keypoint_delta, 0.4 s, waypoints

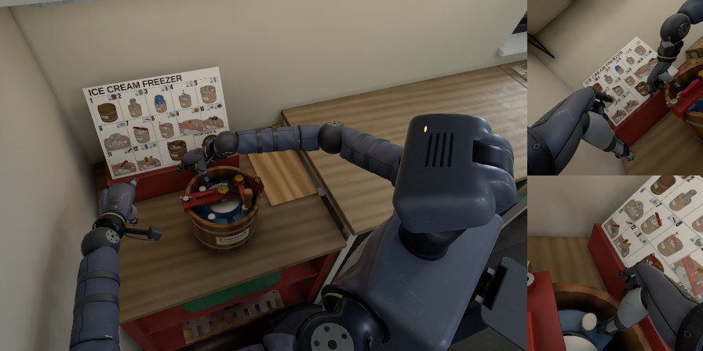R -180 910 701, -10 99 -12, -88 -3 47, 66, tips 15 -7 123, 15 104 124, 6 44 74, -10 40 66, -21 39 60. L -293 766 507, -5 87 50, 8 50 -86, 70, tips 15 11 123, 15 -104 124, 6 -44 74, -9 -40 66, -21 -39 60. Base. Camera 1063, 5 78 62, 100 -6 0

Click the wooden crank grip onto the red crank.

R500503498495501503503500499t500501501i500501500m500500500r500500499l500500500 L499500500501499505501503497t500500501i500501501m500500501r500500500l500500500 B500500500
